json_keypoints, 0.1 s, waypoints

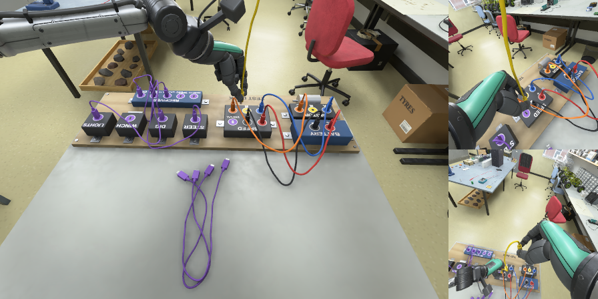R 569 -86 521, 9 37 -92, 98 -20 1, 0, tips 14 36 125, 16 57 126, 7 45 64, -10 43 57, -22 42 51. L 557 -40 125, -17 -37 -91, -90 43 0, 1, tips 15 -34 124, 16 -56 126, 7 -44 73, -10 -40 65, -21 -39 59. Base. Head 0 40. Camera 163 0 398, 64 0 -77, 0 -100 0
{"right": {"points": [558.4, -130.2, 631.7, 558.7, -83.6, 520.7, 578.6, -87.7, 520.9], "thumb": [14.2, 36.0, 124.7], "index": [15.7, 57.4, 126.3], "middle": [6.8, 45.2, 63.6], "ring": [-10.1, 43.1, 56.7], "little": [-21.6, 41.6, 51.4]}, "left": {"points": [577.0, 4.5, 235.2, 547.2, -35.3, 125.5, 565.9, -44.1, 125.5], "thumb": [15.0, -34.0, 124.3], "index": [16.0, -55.8, 125.5], "middle": [6.7, -43.6, 73.2], "ring": [-9.6, -40.4, 65.4], "little": [-21.3, -38.9, 58.7]}, "base": [0.0, 0.0, 0.000], "head": [0.000, 0.697]}

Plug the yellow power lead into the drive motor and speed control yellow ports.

{"right": {"points": [558.4, -130.2, 631.7, 558.8, -83.6, 520.7, 578.4, -87.7, 520.9], "thumb": [16.6, 46.0, 121.6], "index": [17.0, 47.0, 123.0], "middle": [6.6, 44.6, 63.2], "ring": [-10.5, 42.9, 55.8], "little": [-21.0, 40.5, 52.1]}, "left": {"points": [577.3, 4.4, 233.8, 547.7, -36.3, 124.4, 566.0, -44.9, 124.6], "thumb": [17.0, -52.0, 118.3], "index": [19.0, -40.2, 118.8], "middle": [6.7, -43.5, 70.7], "ring": [-9.6, -40.4, 62.5], "little": [-20.2, -38.8, 56.2]}, "head": [0.003, 0.695]}
